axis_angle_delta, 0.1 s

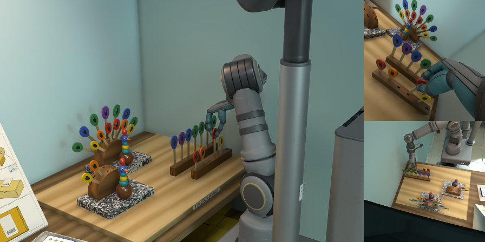R 383 -277 132, 0 17 -98, 100 0 0, 3, tips 13 32 104, 18 48 104, 4 48 103. Base. Camera -407 950 717, 56 -75 -35, -81 -59 -2

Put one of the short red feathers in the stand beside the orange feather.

position: 0.6 1.8 3.4; rotation: -0.91 -0.42 0.03 0.6; gripper: 0.0; thumb: -0.1 0.9 -0.3; index: 0.0 -0.4 -0.2; middle: 0.0 -0.5 -0.2
base: 0.0 0.0 0.0
